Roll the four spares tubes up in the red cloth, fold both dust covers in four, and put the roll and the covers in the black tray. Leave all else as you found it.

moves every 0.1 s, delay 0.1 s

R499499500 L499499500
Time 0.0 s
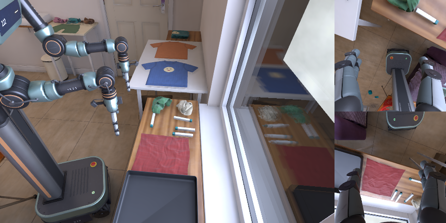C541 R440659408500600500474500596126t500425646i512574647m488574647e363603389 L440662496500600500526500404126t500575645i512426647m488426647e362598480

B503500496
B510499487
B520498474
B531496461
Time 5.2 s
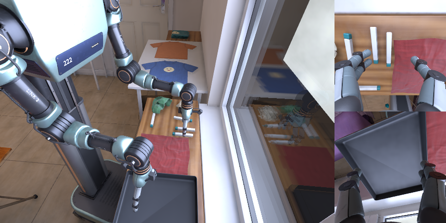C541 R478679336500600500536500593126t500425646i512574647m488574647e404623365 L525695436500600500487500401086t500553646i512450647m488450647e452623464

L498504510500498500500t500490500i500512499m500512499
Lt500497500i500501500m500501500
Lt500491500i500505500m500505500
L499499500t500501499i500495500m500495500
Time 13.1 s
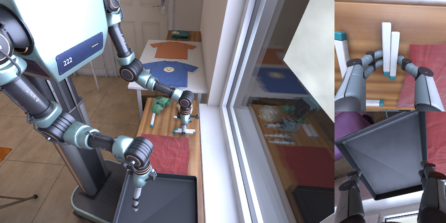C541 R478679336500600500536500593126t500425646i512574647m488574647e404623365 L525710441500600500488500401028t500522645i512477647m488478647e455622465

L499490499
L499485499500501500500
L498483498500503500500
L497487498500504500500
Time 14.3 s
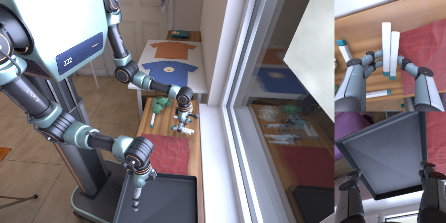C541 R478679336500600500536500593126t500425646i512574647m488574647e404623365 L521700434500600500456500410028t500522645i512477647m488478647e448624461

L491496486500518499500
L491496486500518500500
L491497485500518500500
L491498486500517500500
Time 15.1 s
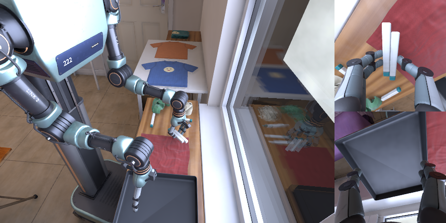C541 R478679336500600500536500593126t500425646i512574647m488574647e404623365 L514698422500600500417500444028t500522645i512477647m488478647e442624452

L491501483500518500500
L491501484500516500500
L494500489500510500500
hold
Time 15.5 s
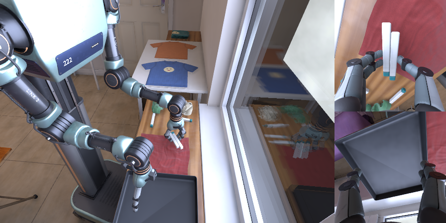C541 R478679336500600500536500593126t500425646i512574647m488574647e404623365 L510699415500600500406500467028t500522645i512477647m488478647e439623446

hold
hold
hold
hold
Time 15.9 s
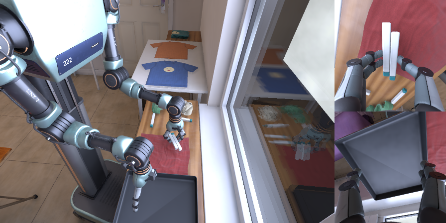C541 R478679336500600500536500593126t500425646i512574647m488574647e404623365 L510699415500600500406500467028t500522645i512477647m488478647e439623446

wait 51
B500500498
B500500496
B500499493
B500499491
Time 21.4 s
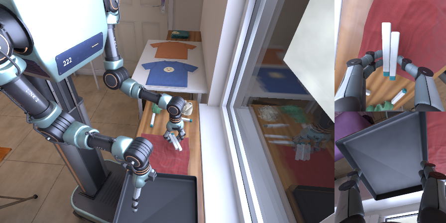C541 R477679335500600500537500593126t500425646i512574647m488574647e404623365 L510699413500600500405500468028t500522645i512477647m488478647e440623446

B500499488
B500499487
B500498486
B500498484
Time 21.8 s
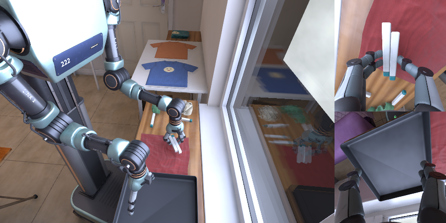C541 R474679332500600500540500592126t500425646i512574647m488574647e402623365 L510699409500600500404500471028t500522645i512477647m488478647e441623444

B500499483
B500499483
B500498484
B500498485
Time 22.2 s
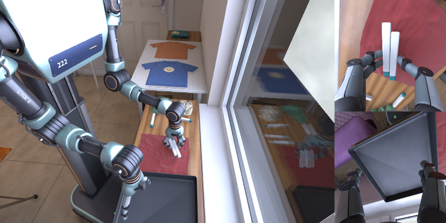C541 R469679327500600500545500589126t500425646i512574647m488574647e399623364 L509699402500600500403500477028t500522645i512477647m488478647e442623441

B500499485
B499499486
B499499488
B500499491
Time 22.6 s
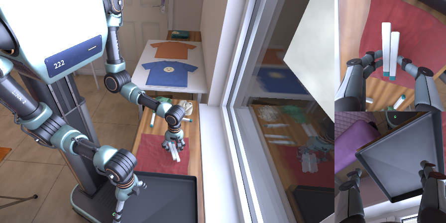C541 R466679324500600500549500587126t500425646i512574647m488574647e396623363 L508699398500600500402500480028t500522645i512477647m488478647e443623439

B501499493
B500500496
B500500498
B500500497
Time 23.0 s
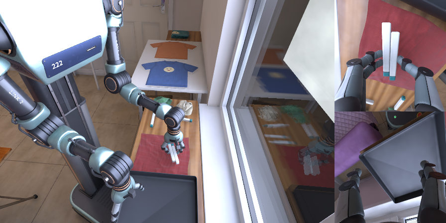C541 R464679322500600500550500586126t500425646i512574647m488574647e396623363 L508699395500600500402500482028t500522645i512477647m488478647e443623438

B500499493
B500499489
B500499489
B500499493
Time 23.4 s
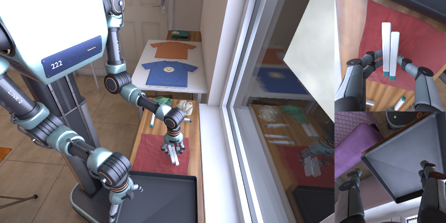C541 R461679320500600500553500585126t500425646i512574647m488574647e394623363 L507699392500600500401500485028t500522645i512477647m488478647e443623436

hold
hold
hold
hold
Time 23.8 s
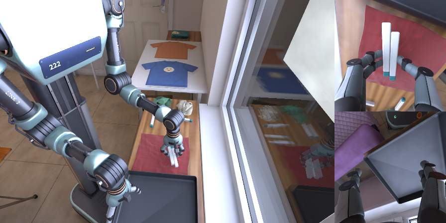C541 R461679320500600500553500585126t500425646i512574647m488574647e394623363 L507699392500600500401500485028t500522645i512477647m488478647e443623436

L497502507500505500500
L494505515500511500500
L491509521500515500500
L491511523500516500500
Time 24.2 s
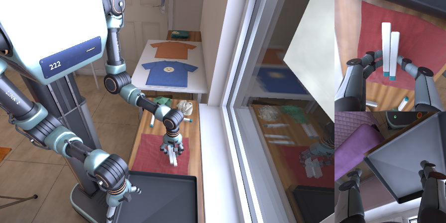C541 R461679320500600500553500585126t500425646i512574647m488574647e394623363 L505701397500600500400500499028t500522645i512477647m488478647e441623440

L494511517500512500500
L497511508499506500500
L498511503500502500500
L499510500
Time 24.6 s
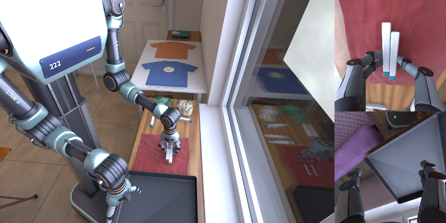C541 R461679320500600500553500585126t500425646i512574647m488574647e394623363 L504707402499600500401499511028t500522645i512477647m488478647e441624444

L500507499
L499504500
L499501501
hold
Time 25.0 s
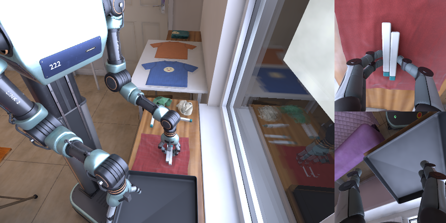C541 R461679320500600500553500585126t500425646i512574647m488574647e394623363 L504709402500600500401500511028t500522645i512477647m488478647e442624444

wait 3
L499499500
hold
L499499499
hold
hold
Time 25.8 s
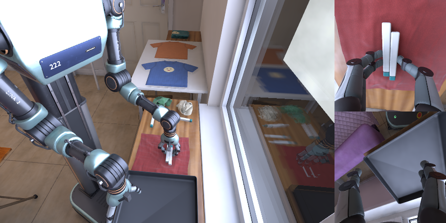C541 R461679320500600500553500585126t500425646i512574647m488574647e394623363 L504709401500600500401500511028t500522645i512477647m488478647e442624444

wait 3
Lt500495499i500504499m500504499
Lt500499500i500501500m500501500
Lt500501500i500499500m500499500
Lt500502500i500497500m500497500
Lt500503500i500496500m500496500
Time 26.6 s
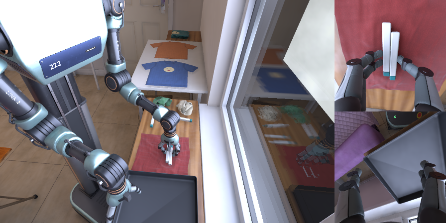C541 R461679320500600500553500585126t500425646i512574647m488574647e394623363 L504709401500600500401500511031t500524646i512476647m488477647e442624443

Lt500506500i500494500m500494500
Li500496500m500496500
hold
hold
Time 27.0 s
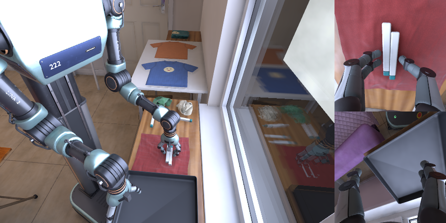C541 R461679320500600500553500585126t500425646i512574647m488574647e394623363 L504709401500600500401500511041t500529646i512471647m488472647e442624444

hold
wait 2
L499494501
L499488501
L499484502
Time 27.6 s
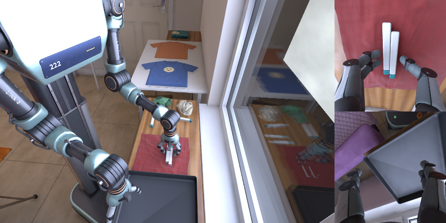C541 R461679320500600500553500585126t500425646i512574647m488574647e394623363 L504707402500600500401500511042t500530646i512471647m488471647e441624444

L498482504
L495485510
L492488519
L488490531
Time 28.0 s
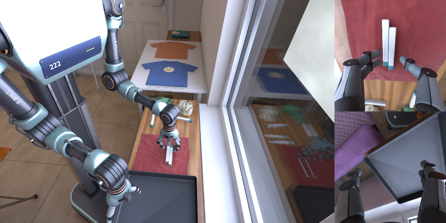C541 R461679320500600500553500585126t500425646i512574647m488574647e394623363 L502701406500600500401500511042t500530646i512471647m488471647e437624448

L484491541
L481493548
L480495549
L482497546
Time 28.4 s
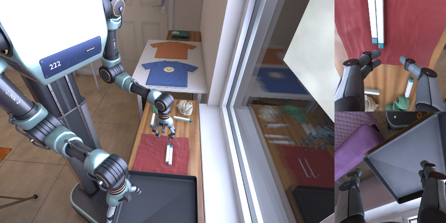C541 R461679320500600500553500585126t500425646i512574647m488574647e394623363 L494697428500600500401500511042t500530646i512471647m488471647e429622467

L483499543
L484500540
L483501539
L483502539
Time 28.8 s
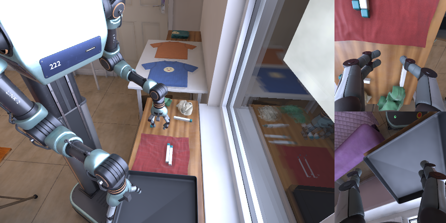C541 R461679320500600500553500585126t500425646i512574647m488574647e394623363 L488698446500600500401500511042t500530646i512471647m488471647e426615487

L483503538
L483505539500499500500
L483506538
L486505531500499500500
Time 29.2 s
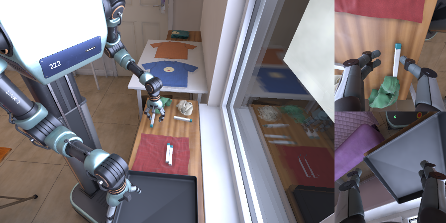C541 R461679320500600500553500585126t500425646i512574647m488574647e394623363 L482700461500600500400500510042t500530646i512471647m488471647e427604504

L490504521
L494502512
hold
hold
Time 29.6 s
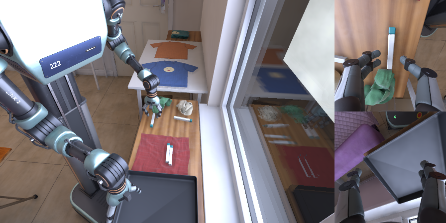C541 R461679320500600500553500585126t500425646i512574647m488574647e394623363 L479701467500600500400500509042t500530646i512471647m488471647e427600509

hold
hold
L499504498t500495500i500505500m500505500
L498510496t500494500i500506500
L497513495t500498499i500502499m500501499
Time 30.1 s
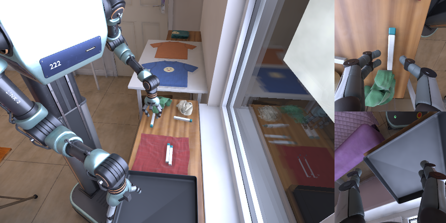C541 R461679320500600500553500585126t500425646i512574647m488574647e394623363 L479704466500600500400500509036t500527646i512474647m488474647e426602507

L497514496t500494498i500504499m500504499
L498513498t500498500i500502500m500502500
L499510500
L499505500
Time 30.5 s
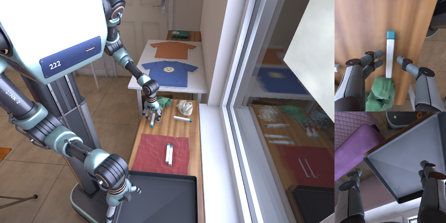C541 R461679320500600500553500585126t500425646i512574647m488574647e394623363 L478709465499600500400499509030t500524645i512477647m488477646e425606502

L500502500
hold
L499500500
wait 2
Lt500494500i500505500m500505500
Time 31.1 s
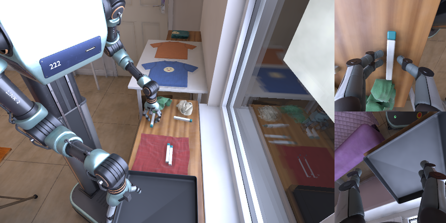C541 R461679320500600500553500585126t500425646i512574647m488574647e394623363 L479710465500600500400500509029t500524646i512477647m488477647e425606502

hold
Lt500494500i500505500m500505500
Lt500494500i500505500m500505500
Lt500494500i500505500m500505500
